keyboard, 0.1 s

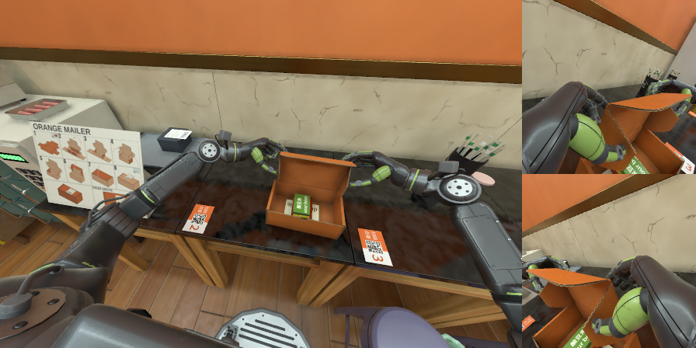R 261 357 376, -87 48 11, -2 -26 96, 61, tips 15 9 124, 21 85 125, 4 85 125, -12 86 122, -27 88 109. L 62 362 426, 81 48 -33, -48 24 -84, 41, tips 15 -9 124, 15 -85 126, 6 -44 74, -10 -40 66, -22 -39 60. Base. Camera 550, 0 70 72, 100 0 0

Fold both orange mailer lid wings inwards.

R> a2 f2 s8 i3 l1 L> a2 f2 s8 i3 l1 x1
